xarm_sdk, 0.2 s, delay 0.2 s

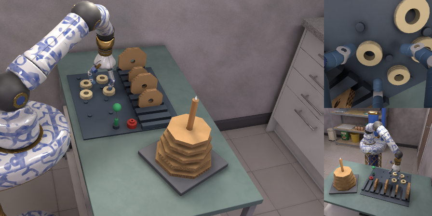R 464 389 68, 0 -1 -100, -25 97 -1, 76, tips 0 -46 147, 40 23 147, -40 23 146. Base. Camera 43 -947 1091, 37 68 -63, 91 -39 11
arm.set_servo_cartesian([464.2, 388.8, 67.9, -179.6, 0.0, -165.4])
arm.set_gripper_position(455)
arm.move_thumb(0.0, -46.1, 146.6)
arm.move_index(39.9, 23.3, 146.5)
arm.move_middle(-39.9, 22.9, 146.5)
base.move(0.0, 0.0, 0.0)

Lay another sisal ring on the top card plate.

arm.set_servo_cartesian([463.7, 388.5, 56.6, -180.1, -0.1, -165.4])
arm.set_gripper_position(459)
arm.move_thumb(0.0, -46.3, 146.6)
arm.move_index(40.2, 23.6, 146.4)
arm.move_middle(-40.3, 23.7, 146.4)
base.move(0.0, -0.1, 0.0)
